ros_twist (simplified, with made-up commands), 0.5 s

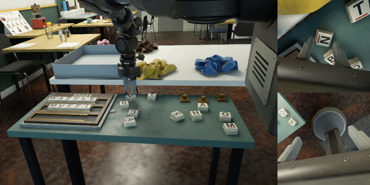R 322 -78 330, 0 0 -100, -26 -96 0, 110. L 533 542 45, 0 0 -100, -65 -76 0, 44. Base. Camera -294 274 437, 87 24 -42, 25 -97 -5

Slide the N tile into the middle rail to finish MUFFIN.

right_twist: {linear: {x: 0.000, y: 0.000, z: 0.000}, angular: {x: 0.00, y: 0.00, z: 0.00}}
right_gripper: {position: 0.110}
left_twist: {linear: {x: 0.000, y: -0.002, z: -0.045}, angular: {x: 0.00, y: 0.01, z: -0.01}}
left_gripper: {position: 0.004}
cmd_vel: {linear: {x: 0.000, y: 0.000}, angular: {z: 0.000}}
